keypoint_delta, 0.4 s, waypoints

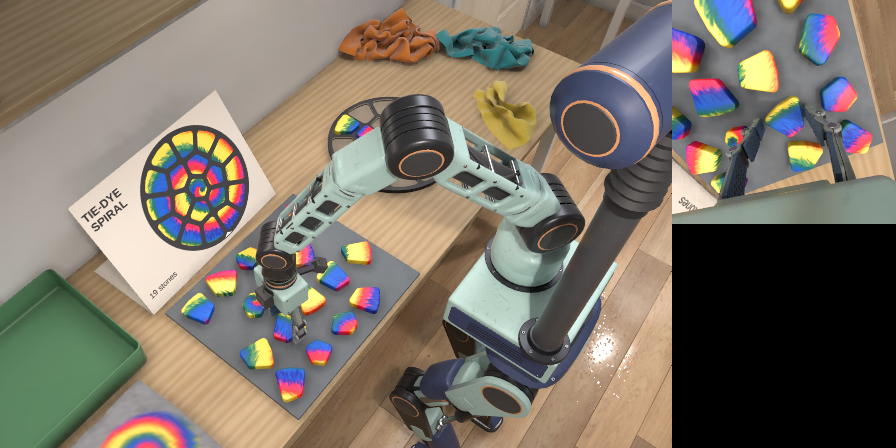R -102 1185 631, 0 100 1, 65 1 -76, 72. Base. Camera 1224, 0 80 60, 100 0 0

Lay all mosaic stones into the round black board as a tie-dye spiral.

R501502500500500501500500501 B500500500
